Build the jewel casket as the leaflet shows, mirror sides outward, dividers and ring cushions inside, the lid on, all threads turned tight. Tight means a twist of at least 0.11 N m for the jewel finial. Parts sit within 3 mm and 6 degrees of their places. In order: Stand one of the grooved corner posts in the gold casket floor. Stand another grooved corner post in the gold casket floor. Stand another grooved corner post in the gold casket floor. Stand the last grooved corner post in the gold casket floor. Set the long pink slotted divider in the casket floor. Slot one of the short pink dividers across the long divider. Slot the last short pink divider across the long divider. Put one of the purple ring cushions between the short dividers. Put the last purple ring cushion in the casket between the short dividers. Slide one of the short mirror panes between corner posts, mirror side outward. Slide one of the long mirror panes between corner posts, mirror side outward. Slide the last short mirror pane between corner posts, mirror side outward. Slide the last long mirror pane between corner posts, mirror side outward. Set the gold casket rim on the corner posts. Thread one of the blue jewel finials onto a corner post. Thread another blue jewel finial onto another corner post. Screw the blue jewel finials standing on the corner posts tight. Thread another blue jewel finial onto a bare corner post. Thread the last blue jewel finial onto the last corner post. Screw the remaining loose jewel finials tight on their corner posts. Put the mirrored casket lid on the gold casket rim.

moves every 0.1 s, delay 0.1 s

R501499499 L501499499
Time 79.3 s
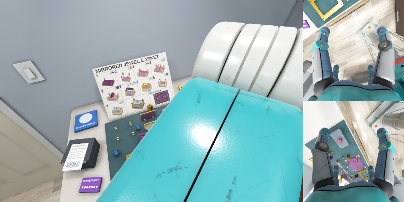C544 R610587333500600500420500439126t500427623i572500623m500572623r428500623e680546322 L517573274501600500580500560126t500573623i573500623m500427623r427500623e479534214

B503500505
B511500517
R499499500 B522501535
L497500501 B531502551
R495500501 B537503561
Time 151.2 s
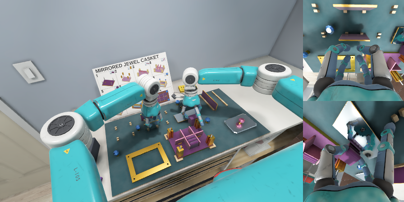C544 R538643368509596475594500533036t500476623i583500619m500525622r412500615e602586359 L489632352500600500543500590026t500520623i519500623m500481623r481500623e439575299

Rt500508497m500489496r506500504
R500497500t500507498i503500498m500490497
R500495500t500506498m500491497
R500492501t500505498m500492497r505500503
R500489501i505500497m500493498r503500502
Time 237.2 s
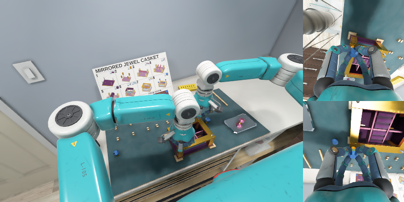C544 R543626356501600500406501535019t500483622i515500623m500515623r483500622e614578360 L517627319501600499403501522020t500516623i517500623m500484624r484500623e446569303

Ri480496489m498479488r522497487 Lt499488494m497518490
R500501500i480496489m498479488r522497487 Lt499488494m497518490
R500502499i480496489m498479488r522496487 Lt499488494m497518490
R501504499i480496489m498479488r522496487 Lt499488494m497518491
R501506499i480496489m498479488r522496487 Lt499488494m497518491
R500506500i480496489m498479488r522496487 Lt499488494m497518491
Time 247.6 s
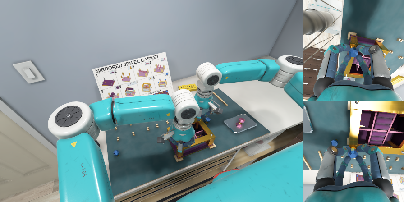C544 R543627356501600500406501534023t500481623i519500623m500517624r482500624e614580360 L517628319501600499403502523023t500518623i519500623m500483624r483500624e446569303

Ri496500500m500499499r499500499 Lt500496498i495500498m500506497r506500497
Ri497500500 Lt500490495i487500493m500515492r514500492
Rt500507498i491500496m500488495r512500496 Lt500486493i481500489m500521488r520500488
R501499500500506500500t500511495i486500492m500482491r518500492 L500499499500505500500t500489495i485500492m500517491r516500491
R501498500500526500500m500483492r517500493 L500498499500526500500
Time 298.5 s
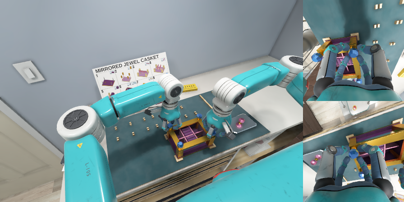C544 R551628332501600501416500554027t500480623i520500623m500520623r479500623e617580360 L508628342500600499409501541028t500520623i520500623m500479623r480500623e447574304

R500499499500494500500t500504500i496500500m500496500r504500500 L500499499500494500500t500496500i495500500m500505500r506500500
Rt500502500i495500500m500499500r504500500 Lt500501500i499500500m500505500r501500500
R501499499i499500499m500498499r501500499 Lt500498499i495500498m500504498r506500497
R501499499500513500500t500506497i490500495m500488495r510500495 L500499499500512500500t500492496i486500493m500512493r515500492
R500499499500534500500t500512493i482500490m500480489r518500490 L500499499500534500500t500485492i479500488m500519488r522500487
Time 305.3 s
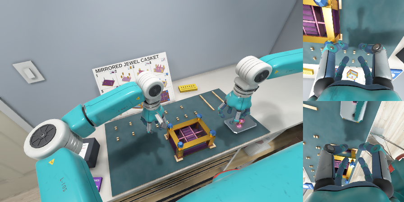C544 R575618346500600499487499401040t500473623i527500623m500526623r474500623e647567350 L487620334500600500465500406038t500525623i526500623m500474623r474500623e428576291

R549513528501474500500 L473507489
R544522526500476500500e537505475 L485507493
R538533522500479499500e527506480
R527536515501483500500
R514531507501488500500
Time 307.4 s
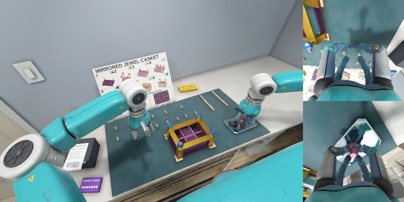C544 R598645359501600501533500406021t500481623i518500623m500515623r484500623e666576339 L479623331500600500465500406038t500525623i526500623m500474623r474500623e423577286

Rt500522487i470500479m500470479r530500479
Ri470500480m500471480
R500497500r529500480
R500489500
R499478499
R493464497
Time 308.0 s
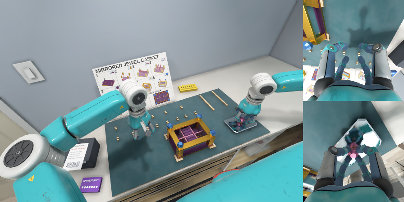C544 R598642359501600501533500406019t500482623i517500623m500515623r485500623e666575338 L479623331500600500465500406038t500525623i526500623m500474623r474500623e423577286

R484454494
R471454490
R460460486e465489523
R451468483499500500500e454490527
R446475481
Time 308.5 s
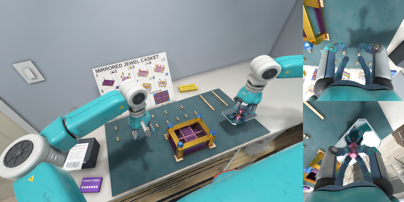C544 R583621354500600501533501406019t500482623i517500623m500515623r485500623e652568348 L479623331500600500465500406038t500525623i526500623m500474623r474500623e423578286

R444482479
R443487479
R442491479500499500500
R442494479
R442496479
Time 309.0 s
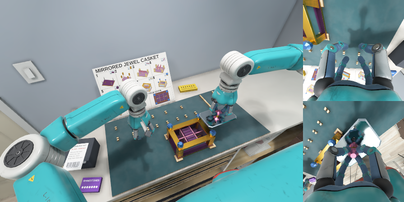C544 R552614345501600500534500406019t500482623i517500623m500515623r485500623e619566358 L479623331500600500465500406038t500525623i526500623m500474623r474500623e423578286

R446499480i470499480m501472480r529499480
R458504484i470499480r528499481
R473508489i470499480m501472481r528499481
R488506494i470499480m501472481r528499481
Ri470499480m501472481r529499481
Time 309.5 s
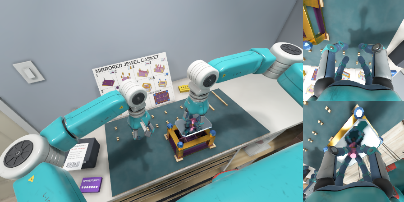C544 R530616338501600500534500406019t500482623i517500623m500515623r485500623e598567357 L479623331500600500465500406038t500525623i526500623m500474623r474500623e423578286

R500499499i470499480m501472481r528499481
Ri470499480m501472481r528498481
R500499499i470498480m501472481r528498481
R501503498501501500500i470498480m501472481r528498481
R501508498503501499500i470498480m501472481r528498481
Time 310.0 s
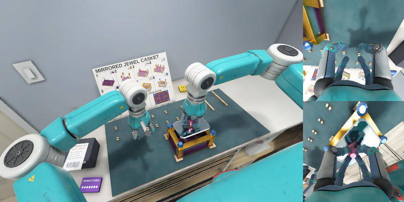C544 R529617337501600500534500406019t500482623i517500623m500515623r485500623e598568357 L479623331500600500465500406038t500525623i526500623m500474623r474500623e423578286

R501511498i470498480m501472481r528498481
R500512498i470498480m501472481r528498481
R501511499i470498480m501472481r528498481
R501509499i470498480m501472481r528498481
R500505499i470498480m501472481r528498481
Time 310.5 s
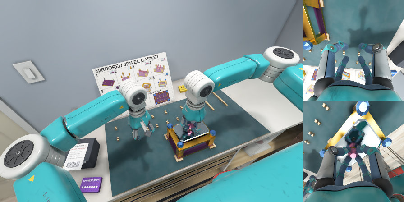C544 R529623337502600503533502406019t500482623i517500623m500515623r485500623e597571358 L479623331500600500465500406038t500525623i526500623m500474623r474500623e423578286

R500501499i470498480m501472481r528498481
Rt500522487i470498480m501472481r528498481
Ri470498480m501472481r528498481
Ri470498480m501472481r528498481
R500501499i470498480m501472481r528498481
R500503499i470498480m501472481r528498481
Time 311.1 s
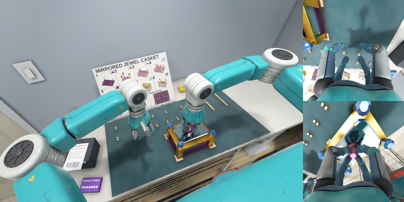C544 R529625337502600503533502406019t500482623i517500623m500515623r485500623e597571358 L479623331500600500465500406038t500525623i526500623m500474623r474500623e423578286

R501504499i470498480m501472481r528498481
R501504499i470498480m502472481r528498481
R500504499i470498479m502472481r528497481
R500503499i470497479m502472481r528497481
R500501499i470497479m502472481r528497481
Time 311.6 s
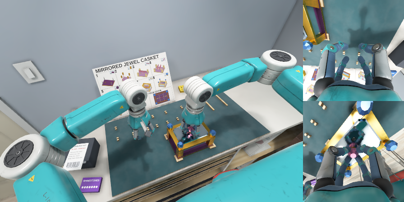C544 R529628337502600503533502406019t500482623i517500623m500515623r485500623e597573358 L479623331500600500465500406038t500525623i526500623m500474623r474500623e423578286

Ri470497479m502472481r528497481
Ri470497479m502472481r528497481
Ri470497479m502472481r528497481
Rt500517491i476498486m501478487r522498487
Rt500506497i491499496m501492496r508499496
Rt500499500i501500500m500501500r499500500
Rt500498500i502500500m500502500r498500500
Rt500497500i503500500m500503500r497500500
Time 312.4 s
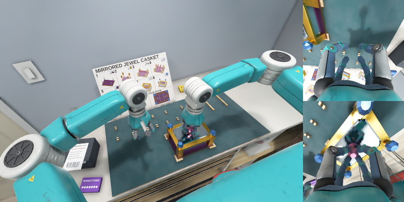C544 R529628337502600503533502406023t500480623i519500623m500516623r483500623e597573358 L479623331500600500465500406038t500525623i526500623m500474623r474500623e423578286

Rt500496500i503500500m500504500r496500500
Rt500494500i506500500m500509500r492500500
Rt500497500i505500500m500507500
Ri503500500
R501499499
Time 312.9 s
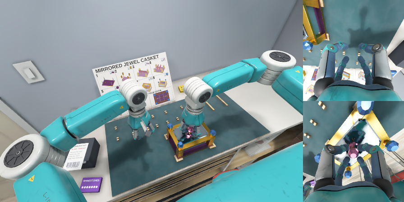C544 R529628337502600503533502406036t500474623i525500623m500524623r476500623e597573358 L479623331500600500465500406038t500525623i526500623m500474623r474500623e423578286

hold
hold
R500499500
hold
hold
hold
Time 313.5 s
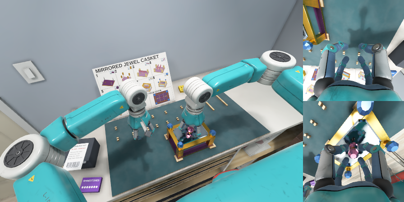C544 R529628337502600503533502406037t500475623i525500623m500525623r474500623e597573358 L479623331500600500465500406038t500525623i526500623m500474623r474500623e423578286

R500497499
R500490499
R502482500
R510476503
R520474507
R535482514499500500500
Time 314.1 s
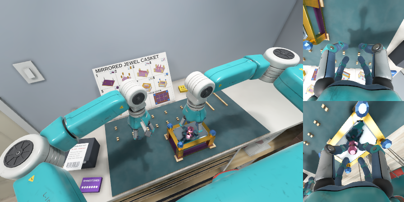C544 R532620338502600503533502406037t500475623i525500623m500525623r474500623e602568358 L479623331500600500465500406038t500525623i526500623m500474623r474500623e423578286

R547492519
R554498521499500500500
R554499521499500500500e560498495
R552501521498500500500
R549504519
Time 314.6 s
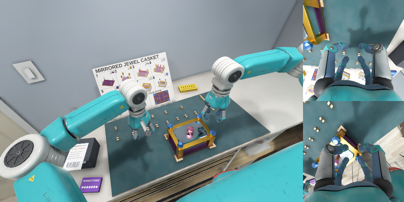C544 R561618349501600500533500406037t500475623i525500623m500525623r474500623e632568356 L479623331500600500465500406038t500525623i526500623m500474623r474500623e423577286

R537510514
R522513508500500500500
R509509503
hold
R500499499
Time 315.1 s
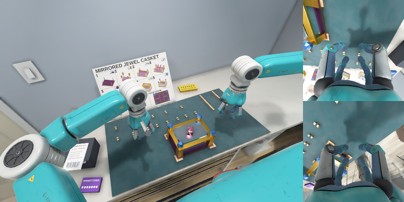C544 R572623353501600499533499406037t500475623i525500623m500525623r474500623e644570352 L479623331500600500465500406038t500525623i526500623m500474623r474500623e423577286

R500499499
hold
hold
hold
hold
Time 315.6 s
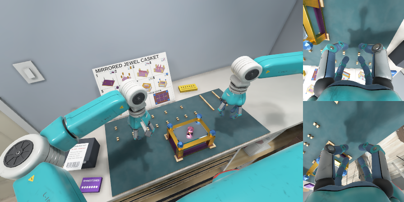C544 R572623353501600499533499406037t500475623i525500623m500525623r474500623e644570352 L479623331500600500465500406038t500525623i526500623m500474623r474500623e423577286

hold
hold
hold
hold
hold
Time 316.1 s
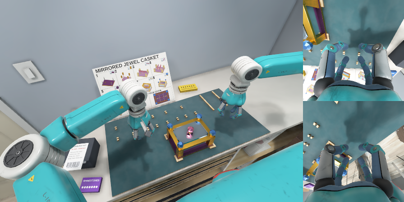C544 R572623353501600499533499406037t500475623i525500623m500525623r474500623e644570352 L479623331500600500465500406038t500525623i526500623m500474623r474500623e423577286

done
